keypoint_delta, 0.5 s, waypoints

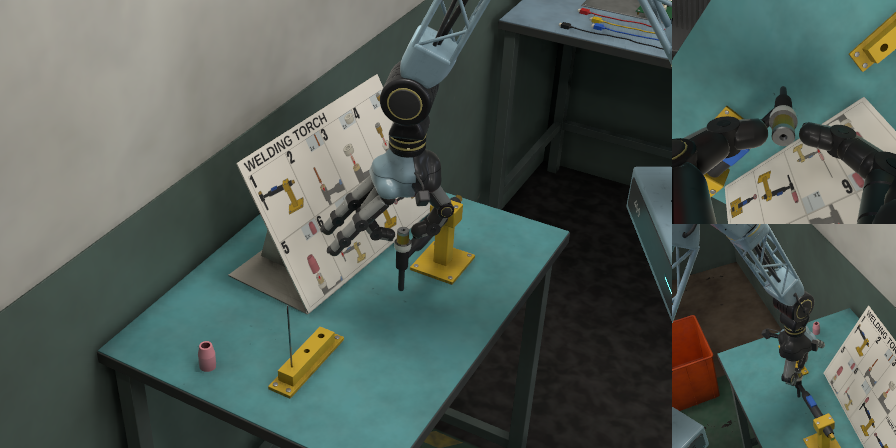R 109 1026 1432, -1 100 1, -98 0 -18, 28, tips 0 -27 158, 30 124 157, 0 24 160, -30 124 157. Camera 1196, 0 57 82, 100 0 0

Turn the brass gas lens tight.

R501500499469500535531501463t500500500i500500500m500500500r500500500
